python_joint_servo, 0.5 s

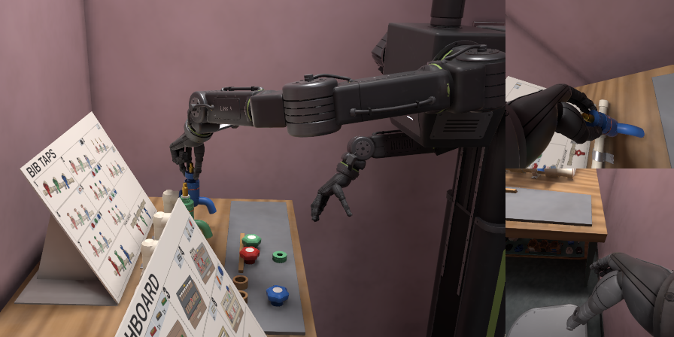R joints -54 2 10 136 24 -55 30, 207 -199 -25, -3 54 -84, 84 -44 -31, 81, tips 13 -10 103, 18 89 104, 3 90 105, -11 90 102, -24 88 86. L joints 83 9 -96 68 83 -45 4, 585 -90 142, -1 2 -100, -54 84 3, 24, tips 12 -20 104, 21 -56 106, 6 -57 106, -8 -34 49, -17 -33 44. Torso joints 758. Camera 573 1100 570, -10 -94 -33, -99 10 3
right.servo_j([-0.945, 0.040, 0.174, 2.376, 0.421, -0.959, 0.529])
right.gripper.move(0.081)
right.move_thumb(0.013, -0.010, 0.103)
right.move_index(0.018, 0.089, 0.104)
right.move_middle(0.003, 0.090, 0.105)
right.move_ring(-0.011, 0.090, 0.102)
right.move_little(-0.024, 0.088, 0.086)
left.servo_j([1.440, 0.157, -1.684, 1.193, 1.448, -0.780, 0.075])
left.gripper.move(0.024)
left.move_thumb(0.012, -0.020, 0.104)
left.move_index(0.021, -0.056, 0.106)
left.move_middle(0.006, -0.057, 0.106)
left.move_ring(-0.008, -0.034, 0.049)
left.move_little(-0.017, -0.033, 0.044)
torso.move(0.758)

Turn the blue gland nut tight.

right.servo_j([-0.942, 0.039, 0.172, 2.372, 0.418, -0.959, 0.529])
left.servo_j([1.356, -0.125, -1.417, 0.478, 1.942, -1.268, -1.342])
left.gripper.move(0.008)
left.move_thumb(0.012, -0.038, 0.099)
left.move_index(0.018, -0.044, 0.103)
left.move_middle(0.005, -0.045, 0.102)
left.move_ring(-0.008, -0.035, 0.047)
left.move_little(-0.017, -0.034, 0.043)
torso.move(0.759)
